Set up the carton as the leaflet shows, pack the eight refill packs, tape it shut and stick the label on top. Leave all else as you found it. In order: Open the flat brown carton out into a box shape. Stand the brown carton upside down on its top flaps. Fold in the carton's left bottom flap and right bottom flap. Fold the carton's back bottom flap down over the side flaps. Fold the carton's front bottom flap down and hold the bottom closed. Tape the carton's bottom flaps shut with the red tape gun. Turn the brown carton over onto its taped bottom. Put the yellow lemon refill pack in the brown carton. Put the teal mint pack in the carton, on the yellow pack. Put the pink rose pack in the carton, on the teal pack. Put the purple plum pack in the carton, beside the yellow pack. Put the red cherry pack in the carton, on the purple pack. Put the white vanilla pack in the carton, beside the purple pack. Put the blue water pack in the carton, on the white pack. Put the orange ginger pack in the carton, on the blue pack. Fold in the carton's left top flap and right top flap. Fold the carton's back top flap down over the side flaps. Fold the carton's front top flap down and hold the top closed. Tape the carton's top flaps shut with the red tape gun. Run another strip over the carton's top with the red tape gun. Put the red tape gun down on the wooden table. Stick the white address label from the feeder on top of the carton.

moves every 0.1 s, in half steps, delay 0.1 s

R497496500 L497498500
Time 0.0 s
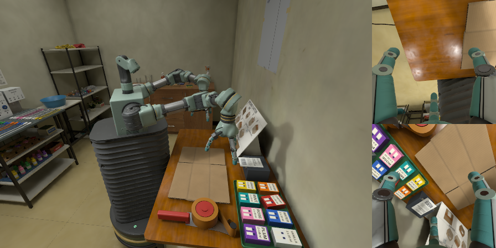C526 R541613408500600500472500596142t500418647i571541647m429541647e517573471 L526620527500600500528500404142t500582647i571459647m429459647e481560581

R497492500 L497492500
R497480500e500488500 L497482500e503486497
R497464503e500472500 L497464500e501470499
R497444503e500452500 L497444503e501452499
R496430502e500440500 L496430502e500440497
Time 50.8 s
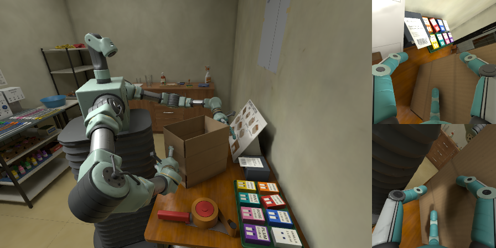C526 R473633418486534593597485520078t500475647i554526645m450528646e453570314 L552625459518554418501417445114t500565647i557467647m443471647e474592527

Ri500515500m496504500 Lm488496498
Ri496513502m494506501 Lm488495498
Ri491511503m495507501 Lm488495497
Ri489510503m496507500 Lm487495497
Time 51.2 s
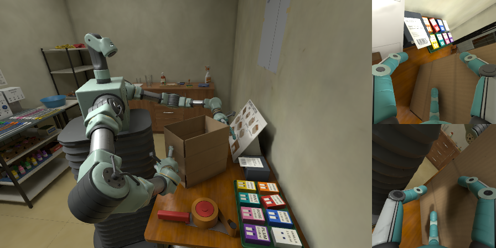C526 R473633418486534593597484520082t500475647i553529646m446529647e453571314 L552625459518554418500416445114t500565647i557467647m444469647e474593527

Ri489510502m499507500
R503502500t500508500i502501499m507497499 L497502497t500509500i507496500m478491495
R499502499t500510500i504502498m509496499 L501502501t500510500i509495500m475490494
R490500493t500505500i504503498m509496499 L509502505m474490493
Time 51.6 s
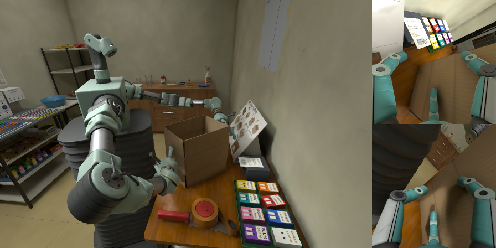C526 R473633418486534593597484520077t500479647i553528648m448528647e453571314 L552625459518554418500416445123t500570647i560465647m441465647e474592526

R480498489t500504500m511496500 L516500512m478492492
R482496478i501506500m511495500 L520488516i501500500
R493494463m511494500 L519468521502496504500m491497496
R519488441m510494500 L516434523505492507500m506503503
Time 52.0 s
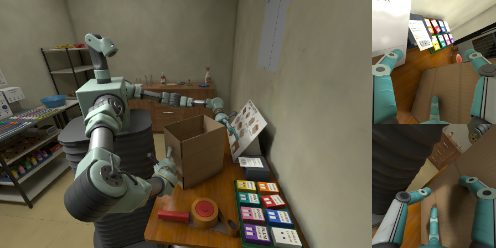C526 R471633416487534593597485520067t500485647i556531647m461522647e452569313 L556625460517554417501416446142t500575647i565462647m419456640e475590523

R548484416m510494500 L509396525509490514500m514505506
R575478395m510494500 L505362527511486521500m515506506
R593474382m511494500 L500340527511484524500m510504503
R608466387498496496500m511494500 L485338525515480528500
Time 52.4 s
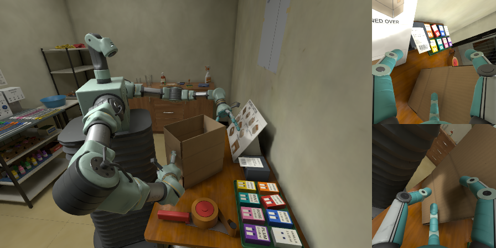C526 R478631403487535593597485519058t500485647i556532647m472516647e450562312 L558610464517559421511419442137t500575647i566462647m431461646e478581525

R618460408497492489500m511494500 L465352523518476533500
R628450441491484478500i499500500 L437378521523470540500m501500500e492420544
R635442475486478468500t500507497i489494501m507496496 L406412516526462546500
R639434503481470458500t500500499i499499500m501500500e573564533 L379440513530454550500
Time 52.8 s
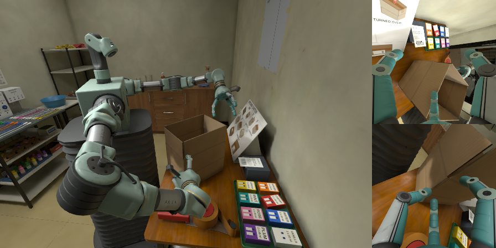C526 R497625388484538591595479525049t500486647i556532647m484509647e451562313 L553588467516569430533429438135t500575647i566462647m434463646e478564530

R638424527478464453500t500499501i494496500m503499501 L359460508536446552500
R635414546480456448500t500496502i491495500m501499502 L348474496537440554500
R626404567478452447500 L346486477540436551500
R614398583480450448500i490495500 L351498455543432548500
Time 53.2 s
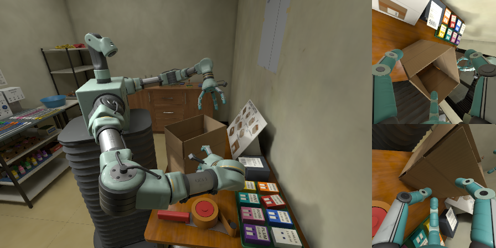C526 R519614391477551583580461546039t500486647i546526647m486508647e463572318 L532581469513585448567454442135t500575647i566462647m434463646e474556542

R601392597480448451500i490494500 L359508432544430544500e518448443
R594390604481446453500i490494500 L362516413544428538500
R589392610481442455500i489494500 L366520403545426534500
R579400617483440457500i489494500 L369520403543426527500
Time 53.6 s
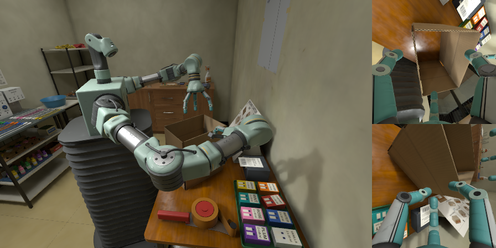C526 R535599405471566569550449570030t500485647i535520647m487507647e485573335 L510583459507596473593484466135t500575647i566462647m434463646e475548537

R560418629484438461500i488493499 L370520404542434520500
R538442644486438462500i488493499 L381520414533446514500
R515468661486436465500i489493500 L400516429523464508500
R499488668486434468500t500501499i491495499m502499499 L427510449512480505500
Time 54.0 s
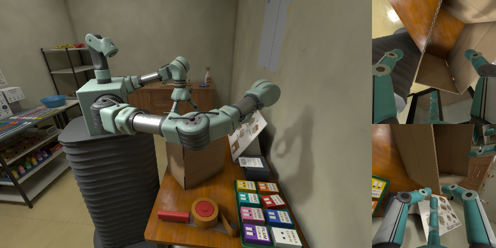C526 R546587425465578552513449585020t500485647i521512647m487507647e504560359 L490587444501600496600499498135t500575647i566462647m434463646e479541517

R491500674488432472500t500511495i488493494m514492492 L456504470
R486504668489436476500t500499500i499500500m501500500
R489504648491444481500t500501499i497498499m502499499 L490500496
R487502614492456485500t500495502i501501503m494504503 L494498500500500500500
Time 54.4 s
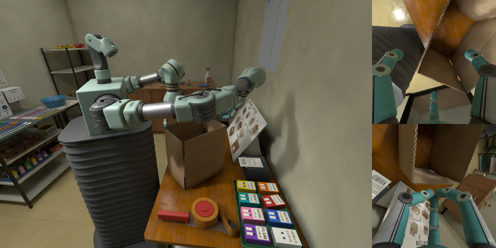C526 R545587451462586534474455586007t500489645i512507645m493504644e511551387 L483588439500600500600500504135t500575647i566462647m434463646e480541509

R491500568
Rm496502502
hold
R494498500501498499500
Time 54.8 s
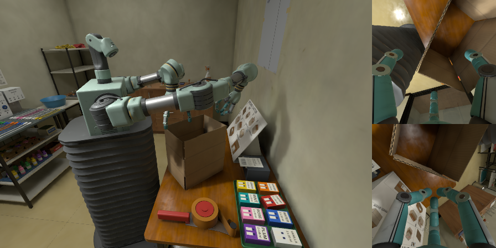C526 R544588462462589525459459582012t500486646i513508647m488507646e511547404 L483588439500600500600500504135t500575647i566462647m434463646e480541508

hold
hold
hold
hold
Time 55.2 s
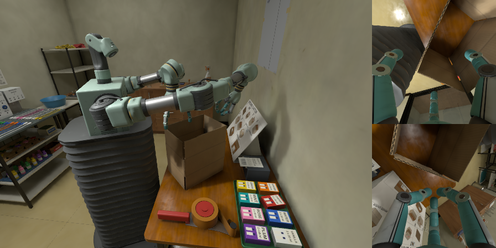C526 R544588462462589526458459581012t500486646i512508647m488507647e511547404 L483588439500600500600500504135t500575647i566462647m434463646e480541508

hold
R493500499 L497500503
hold
hold
hold
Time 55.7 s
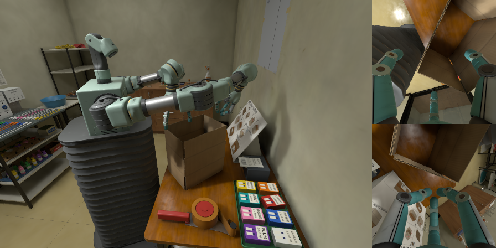C526 R544588462462589526458459581012t500486646i512508647m488507647e511547404 L483589439500600500600500504135t500575647i566462647m434463646e480541508

R489512506 L494512503500498500500e504520501
R483528509500496500500 L492526503500496500500
R478548509 L492542503500494500500
R475556507500494500500 L497548506
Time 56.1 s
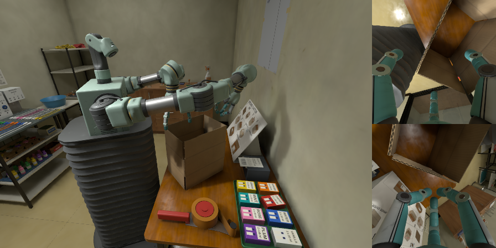C526 R543590463462589525458459581012t500486646i512508647m488507647e512549403 L483590440500600500600500505135t500575647i566462647m434463646e480543508

R469552496497496500500 L505544510
R463540487 L512534514500498500500
R455528478492498500500 L515520516
R449524472489498500500 L516512515
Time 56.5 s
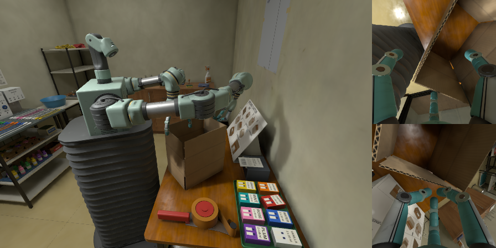C526 R540598463461589524456459580013t500486646i512508647m488507647e512555399 L484597441499600500600501507135t500575647i566462647m434463646e481549510

R446532469484496499500 L513504512
R448542471482496499500i503499500 L510502510
R455556478477494498500i504498501
R467566486476494499500i504498501 L503500506m502502501
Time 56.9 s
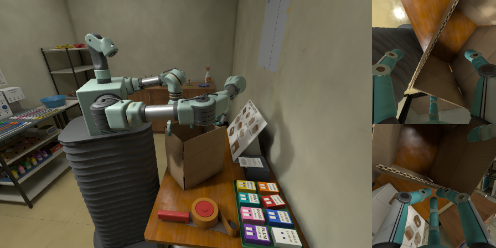C526 R532603458461590517455465582012t500486646i510509646m488507647e512558392 L486599443499600500600501507136t500575647i566462647m433461646e481550512

R483566495476494499500i505498502 L503500506m503503502
R494560503477494501500 L506502508
R503548508482494499500t500496502i504499501 L515508514m504504502
R506534508487496499500t500495503i502500501 L523514519m505505502
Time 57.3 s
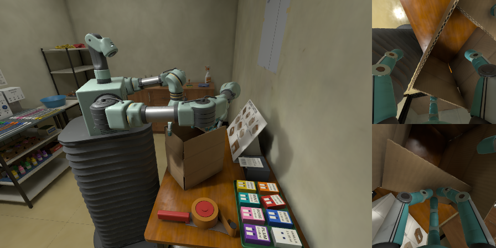C526 R529612456461592505452475584011t500489645i513506647m488507647e513560395 L487599443499600500600501507137t500575647i566462647m432460646e481550512

R503522506t500493503i500501500 L535524527
Rt500492504i498501500 L542532531m506506502
Rt500491505 L547542535m507507503
Rt500490505m497500501 L547552535
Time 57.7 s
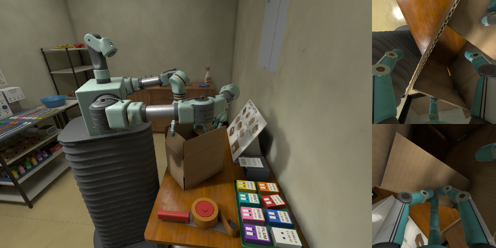C526 R529615456461592499451480585009t500490644i514507647m490507646e513560399 L492603447499600499600501507138t500575647i566462647m432460645e481552516

Rt500489505 L541560530m508507503
Rt500488505m496500501 L532566524m508507503
Rt500487506m496501502 L520562516m508506503
Rt500487506m496501502 L513552512
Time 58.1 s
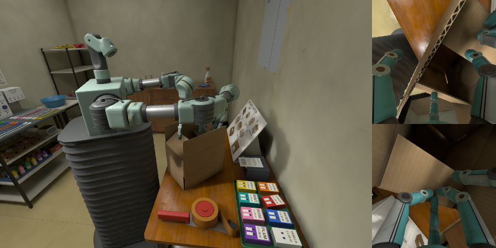C526 R529615457461592499451480585009t500489645i513507647m489506646e513561399 L498610451499600499600501507136t500575647i566462647m434462646e481557519

R500508500t500487505m496502502 L507536507
hold
Rt500488504 Lm507504502
hold
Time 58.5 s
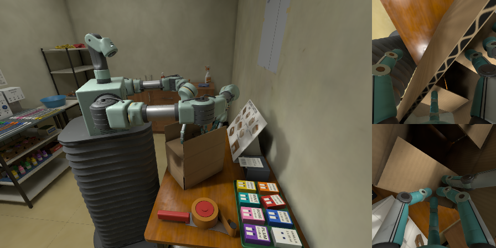C526 R530616457461592499451480585013t500486647i513507647m488507646e513561399 L500617452499600499600501507134t500575647i566462647m435464647e481561520

Lm506503501
Rt500489503
R504498501t500481502i506504499m489506501 L497500500m505502501
R512480505t500470501i513508500m480512501 Lm504501501
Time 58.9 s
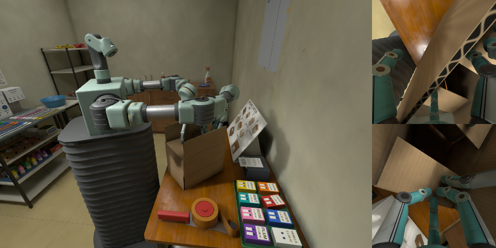C526 R530616457461592499451480585013t500485647i513507647m487507646e513561399 L500617452499600499600501507133t500575647i566462647m436465647e481561520

R520454508t500463499i520512500m470517499
R526428508t500464497i517510500m472516497 L497500500501502499500m503500501
R527404503500502500500t500487498m490506499 L496500499
R527392495500506500500t500508500m502499500 Lt500501500m502500501
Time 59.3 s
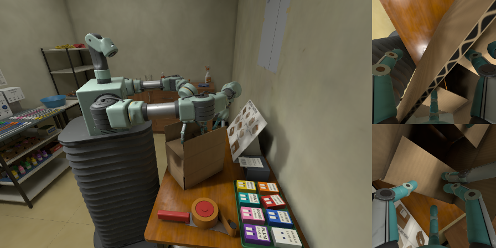C526 R532611457461592499451480585070t500448646i530517647m462522646e513557402 L500617452499600499600501507133t500575647i566462647m437464647e481561520

R525396479504516501500t500516501m507496501 L496502499
R521410460506526503500m506497501 L497502497t500501500m501500500
R520434434509538505500t500506500 Lt500501500m501499500
R519458412512546508500 L497502497501502501500
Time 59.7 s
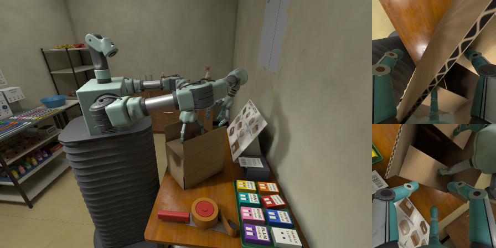C526 R537595455460592502457479588067t500458646i535520646m464521646e511546403 L500617452500600499600500507133t500575647i566462647m437464648e481561520

R519478395512552511500 Lm500499500
R518490386512554514500 Lm499499500
R515496383512554517500
R513498383512554517500 Lm498498499
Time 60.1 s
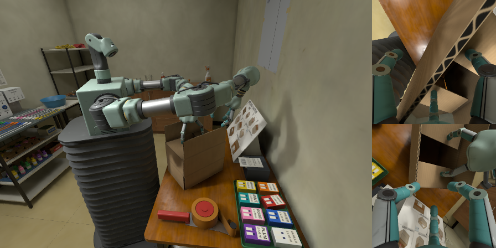C526 R540590441459589519482472594064t500460646i535520646m465520647e510547385 L500617452500600500600500507133t500576647i566462647m437463647e481560520

R502504390512552519500
R485512399512552522500 Lm497498499
R464526412512552525500
R442540424512550525500e443586379 Le503504494
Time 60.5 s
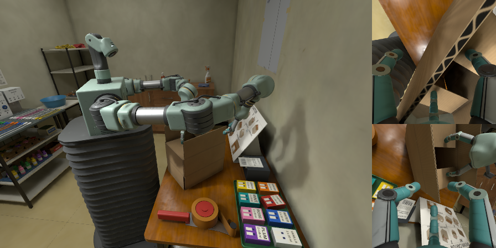C526 R542590424458583537513465593064t500460646i535520646m465520647e506553366 L500617452500600500600500507134t500576647i566462647m436462647e481560520

R428552436512548525500
R423560445511542524500 Lm498499499
R426558459508534521500 L496502499
R434550477505524515500
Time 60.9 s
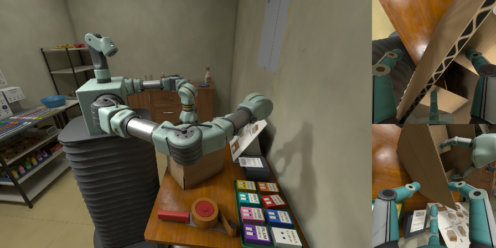C526 R533598413460574553541463583064t500460646i535520646m465520647e496566347 L500617452500600500600500507135t500576647i566462647m435462647e481560520

R443538499503514508500 L497502497
R454528520 L498502496m499500500
R462524533497502500500
R465526541496500499500 L500502494t500499500
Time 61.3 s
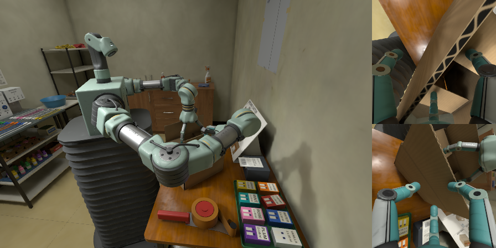C526 R523605411461570559552464577063t500460646i534520646m465520647e488573338 L500617452500600500600500507136t500576647i566462647m434461646e481561520

R465532541494500497500i502501501 Lm499501501
R462542538493500496500 Lm500502501
R464550530493500496500i504502502
R468560520491500495500i505502502 Lm501503501
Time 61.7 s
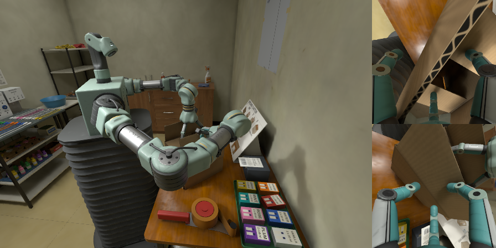C526 R519609416462572558553465577062t500460646i532519645m465520647e487576337 L501617451500600500600500506137t500576646i566462647m433460646e481561519

R476562508491498495500 L497502500
R483560498491498495500 L496502502t500499500m501503500
R490552493491498495500i500494501 L494502503m501504500
R493542493i497492501
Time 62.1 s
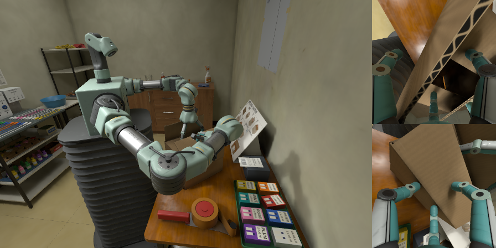C526 R515619418464575556552467579070t500460646i540527647m465520647e485579337 L500617451500600499600500506137t500576646i566462647m433461646e481561519

R497530494i494489500 L494502503m502504501
Ri491488499 Lt500498501m503503501
Ri489486498 Li499500500m504503502
Ri487485498 Lt500497501
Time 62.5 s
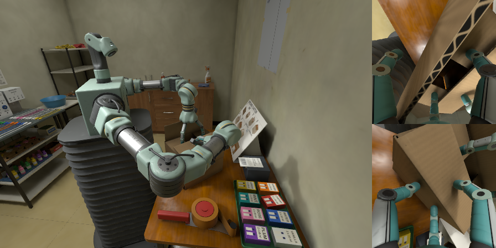C526 R515623417464576555552468579072t500460646i544527648m465520647e485580336 L500617452500600499600500506137t500577646i566462647m432463646e481561520

Ri485485497 Lm505502502
Ri484486497 L496502502m506502502
Ri483486497 Lt500497501m507502502
Ri483487496 Lt500497501i501500500
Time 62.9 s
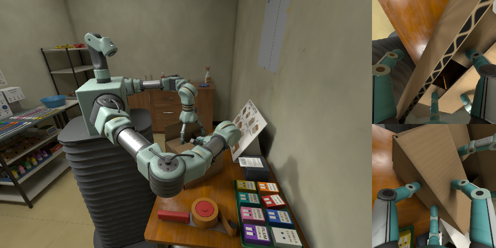C526 R515623417464576554552468579068t500460646i540522647m465520647e485580336 L500617452500600499600500506136t500576646i565462647m432463646e481561520

Ri483488496 Lm507501502
Ri484489496 Lm507501502
Ri484489496 L496498502t500496501m507501502
Ri483490496 L496482502m507501502
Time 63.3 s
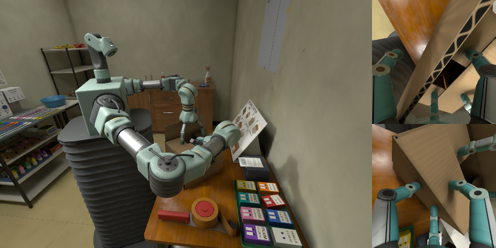C526 R515623417464576554552468579066t500460646i538519647m465520647e485580336 L500617452500600499600500506136t500576646i566462647m434463647e481561520

Ri483490495 L494462500
Ri482490495 L490438490m505501501e501466487
Ri482490495 L486420476t500501500m497499499
Rt500501500i488495497m503500499 L480414457t500503499m495499498
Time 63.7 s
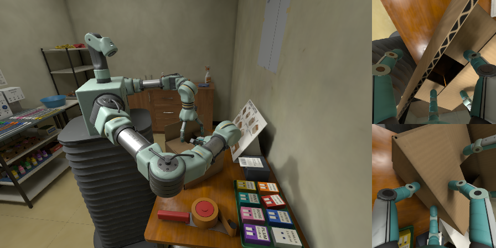C526 R515623417464576554551467579066t500460646i537519647m464519647e485580336 L500613452500600500600500506130t500573647i566462647m440464648e481558519

Rt500505499i489496498m508497498 L477420443
Rt500506499i490497498m509496498 L482440437
L492460441
Ri490496498 L507486449
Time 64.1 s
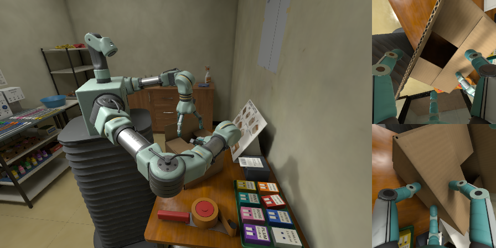C526 R515623417464576554551467579063t500462646i538520647m467518646e485580336 L497601444500600500600500506134t500575646i566462647m435463647e481550512

L515502454
Rt500501500i490496499m503500500 L520520458
Rt500499500i492497499m501501500 L520530461
Rt500498500i493498499m500502500 L518542463i494502502
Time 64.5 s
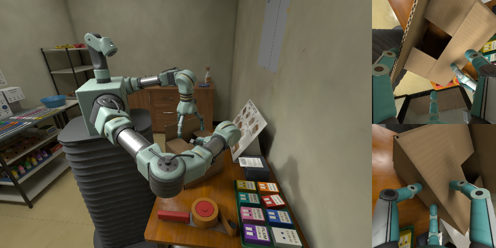C526 R515623417464576554551468579060t500464646i539521646m469516645e485580336 L499600436499600500600501506138t500575646i570461645m435463646e482548503

Rt500498501i494498500m499502501 L514550467i490504503
Rt500498501i495499500m499503501 L512556473i487506505
Rt500498501m499503501 L505558480i483508506
Ri496499500m499503500 L502554489i480509507
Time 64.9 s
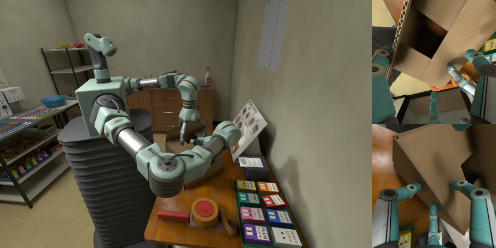C526 R515623416465576554551468580062t500462646i538521646m468517646e485580336 L501606431498600502600502506142t500576646i577456641m435463646e482552497

Rt500498500 L498548496i477511508
L497542500i475512508
L496536502i474513508
Rt500502500i493497500m503499500 L496532502i476511507
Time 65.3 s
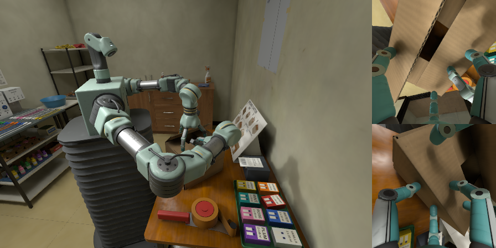C526 R515623416464576554551468579065t500461646i538521646m467518646e485580336 L502613429498600503600502506140t500576646i572459643m435463646e482556495

Rt500500501i496499500m499502501 L497524503i479509506
Ri495499500m498503501 L499518501
Rt500499500i494499500
L500514500494498497500
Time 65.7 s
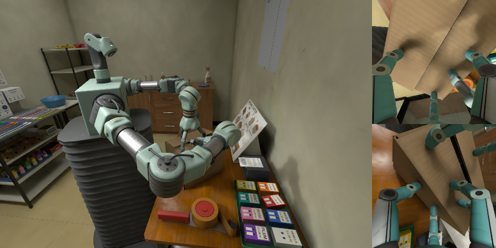C526 R515623416464576554551468579065t500461647i538521646m466519646e485580336 L501615430498600502600501506134t500576646i564464647m435463646e482558496

Ri493498500m499502500 Lt500500501i483506504
Ri493498500 Lm500499501
Ri492498500m500502500
Rt500498500i493499500m499502500 Li484505503
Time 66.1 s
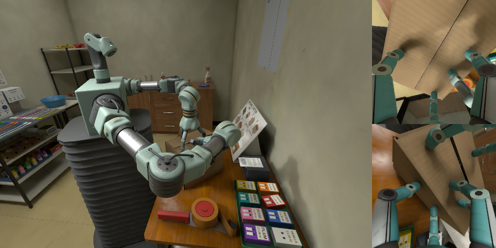C526 R515623416464576554551468579067t500460647i538521646m464520647e485580336 L501615430499600502600501506134t500575647i564464648m435462646e482558496

R501500499t500488500i501504501m491507500
R508496488t500483500i505506501m487509500 Lm499500500
R516488468496500496500t500489500i507507501m489507500 Li485505503
R522478444493498490500t500497500i507506500m496501500 Li485504503
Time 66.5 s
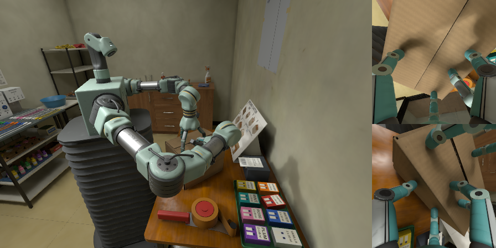C526 R515623416464576554551468580081t500450647i539523647m457526647e485580336 L501615429499600501600501506134t500576647i564464648m435462647e482558496

R513476419488496483500i505502499
R495484400482492478500i503499499m502498500 Lt500500499i487504502
R462504391478490474500t500501500
R428522389473488470500i500499500 Li488503502
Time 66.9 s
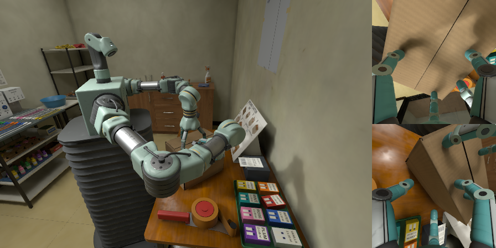C526 R518621405469581549548468582091t500446647i546528647m453527647e481575332 L502615429499600501600501506134t500576647i563464648m434462647e482558496

R400538393472488469500 Lt500499500
R383546397472486469500 Li489503502m501499499
R376550399471486470500 Lt500499501i489502502
R375552400471486470500 Li490502502
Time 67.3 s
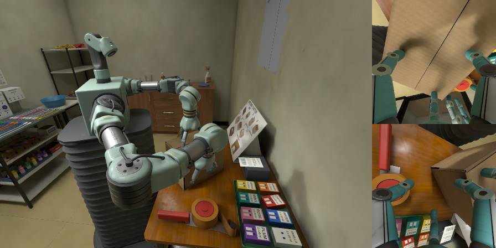C526 R505626387481592535537474589090t500447647i546526647m454527647e465568319 L502615429499600501600501506134t500576646i563464647m434462647e482558496

R380556405471488473500e377432454 Lm502500500
R389562414474488476500e393438469 Lt500498501i490501502
R410568430479490481500e423456483 Li491501502m502500501
R434568450485492486500e456474492
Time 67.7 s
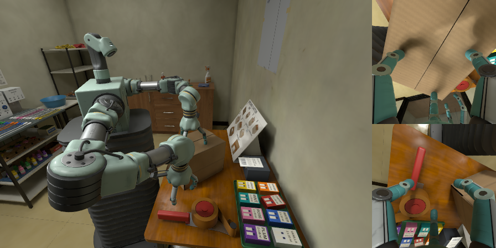C526 R487636371494598519528483595090t500447647i546526647m454526647e445557311 L502616429500600501600500506134t500576646i563464647m434462646e482558496

R461556472e480494495 Li492500502
Re496504499
Li493500502
R497502500 Lm502501502
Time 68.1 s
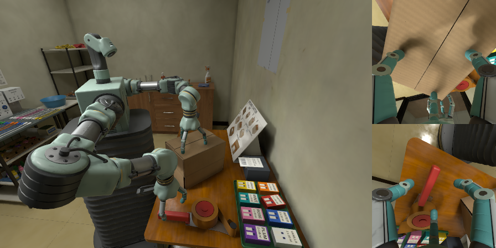C526 R479645365499599513523488596090t500447647i546526647m454526647e439554310 L502615429500600501600500506134t500576647i563463647m434462646e482558496

Li493500502
Lm503501501
Li494500502
Li495499501
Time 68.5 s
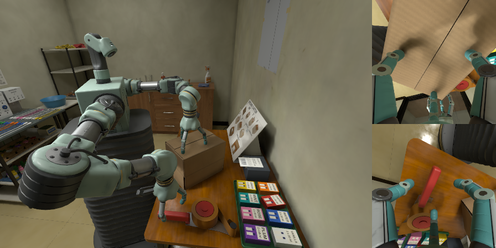C526 R479646365499599513523488596090t500447647i546526647m454526647e439555310 L502615429499600501600500506134t500575647i563463647m434461647e482559497

R500498500499500499500 Lm502502501
R501498501 Li495499501
hold
Li496499501
Li496498501
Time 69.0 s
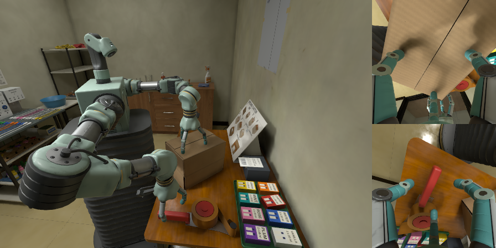C526 R479646365500599512523488597090t500447647i546526647m454526647e439555310 L502615429500600501600500506134t500575647i564463647m434461647e482559496

Li497498501m503503501
hold
Rt500512500i498499500m489506500
Rt500521500 Li497498500
Li498497500
hold
